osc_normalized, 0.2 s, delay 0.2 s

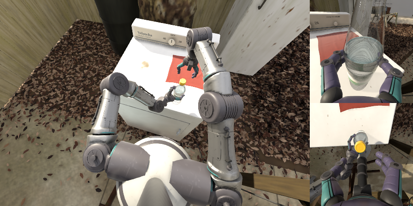R 416 -31 1180, 0 0 -100, -1 -100 0, 51, tips 0 -32 96, 8 31 97, -8 31 97. L 417 -25 1021, 78 -56 -26, -58 -81 0, 52, tips 0 34 96, 8 -29 97, -8 -30 97. Camera 40 15 1623, 41 11 -90, 25 -97 0

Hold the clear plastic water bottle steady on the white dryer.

[-0.002, 0.003, -0.002, 0.000, 0.000, 0.000, -0.24, 0.000, 0.000, 0.000, 0.000, 0.000, 0.000, 0.000, 0.000, 0.000, 0.003, -0.003, -0.020, 0.000, 0.000, 0.000, 0.11, 0.000, 0.000, 0.000, 0.000, 0.000, 0.000, 0.000, 0.000, 0.000]
